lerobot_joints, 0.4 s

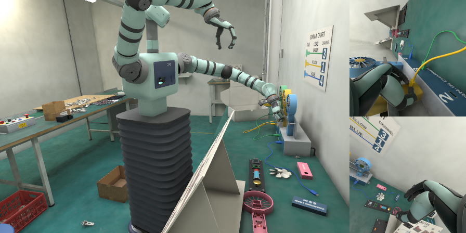R joints 137 53 -93 104 -112 99 -125, 433 -52 512, -1 -1 -100, 99 -15 -1, 35, tips 12 15 104, 18 63 106, 4 63 105. L joints 56 59 -69 63 -65 38 67, 612 337 103, 51 12 -85, -19 98 3, 3, tips 16 -28 91, 16 -48 92, 5 -38 52. Torso joints 321. Base. Camera 761 -918 485, -55 79 -27, 83 55 -7
{"right_j1.pos": 136.8, "right_j2.pos": 53.1, "right_j3.pos": -92.5, "right_j4.pos": 104.4, "right_j5.pos": -111.7, "right_j6.pos": 99.3, "right_j7.pos": -124.8, "right_grip.pos": 44, "right_thumb_x.pos": 12.3, "right_thumb_y.pos": 15.0, "right_thumb_z.pos": 104.3, "right_index_x.pos": 18.0, "right_index_y.pos": 62.8, "right_index_z.pos": 105.6, "right_middle_x.pos": 3.7, "right_middle_y.pos": 63.0, "right_middle_z.pos": 105.2, "left_j1.pos": 56.3, "left_j2.pos": 59.3, "left_j3.pos": -69.1, "left_j4.pos": 63.0, "left_j5.pos": -64.7, "left_j6.pos": 38.1, "left_j7.pos": 67.1, "left_grip.pos": 3, "left_thumb_x.pos": 16.1, "left_thumb_y.pos": -27.6, "left_thumb_z.pos": 90.7, "left_index_x.pos": 15.7, "left_index_y.pos": -47.9, "left_index_z.pos": 91.9, "left_middle_x.pos": 5.4, "left_middle_y.pos": -37.7, "left_middle_z.pos": 52.4, "t1.pos": 320.9, "forward.pos": 0.0, "left.pos": 0.0, "turn_left.pos": 0.0}

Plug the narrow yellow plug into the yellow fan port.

{"right_j1.pos": 137.2, "right_j2.pos": 53.5, "right_j3.pos": -92.4, "right_j4.pos": 105.2, "right_j5.pos": -111.6, "right_j6.pos": 99.5, "right_j7.pos": -124.5, "right_grip.pos": 44, "right_thumb_x.pos": 12.5, "right_thumb_y.pos": 14.8, "right_thumb_z.pos": 103.9, "right_index_x.pos": 18.0, "right_index_y.pos": 62.4, "right_index_z.pos": 105.6, "right_middle_x.pos": 3.8, "right_middle_y.pos": 63.1, "right_middle_z.pos": 105.1, "left_j1.pos": 55.6, "left_j2.pos": 61.5, "left_j3.pos": -69.8, "left_j4.pos": 67.4, "left_j5.pos": -65.2, "left_j6.pos": 35.9, "left_j7.pos": 70.2, "left_grip.pos": 1, "left_thumb_x.pos": 16.1, "left_thumb_y.pos": -45.6, "left_thumb_z.pos": 79.4, "left_index_x.pos": 19.2, "left_index_y.pos": -29.7, "left_index_z.pos": 78.2, "left_middle_x.pos": 5.4, "left_middle_y.pos": -37.6, "left_middle_z.pos": 52.3, "t1.pos": 320.8, "forward.pos": 0.2, "left.pos": 0.0, "turn_left.pos": 0.0}
